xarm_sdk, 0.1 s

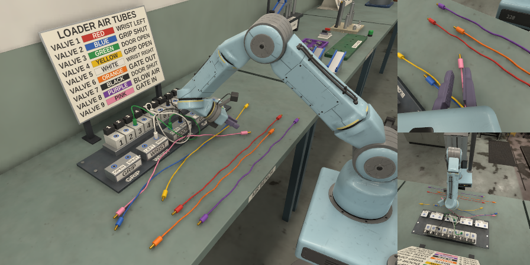R 486 -73 904, -63 -48 -61, -61 79 0, 19. Base. Camera 160 735 1472, 42 -71 -57, -87 -49 -3
arm.set_servo_cartesian([485.6, -72.8, 904.0, -179.8, -52.1, -142.7])
arm.set_gripper_position(221)
base.move(0.0, 0.0, 0.0)

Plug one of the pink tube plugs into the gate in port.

arm.set_servo_cartesian([480.7, -77.7, 898.5, -179.8, -52.1, -142.9])
base.move(-0.1, -0.1, 0.0)
